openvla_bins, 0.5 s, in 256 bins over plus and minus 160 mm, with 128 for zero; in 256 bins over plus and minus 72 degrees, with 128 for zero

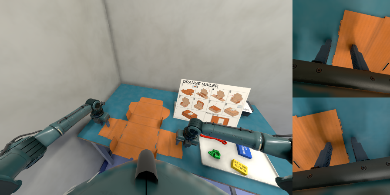R 218 288 601, -7 73 68, 96 23 -15, 45. L -297 196 705, 6 75 66, 96 13 -24, 45. Base. Head 0 42. Camera 630, 0 -75 -67

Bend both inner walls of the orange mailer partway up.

116 125 128 128 128 128 104 139 128 123 128 128 128 105 128 128 128 128 128
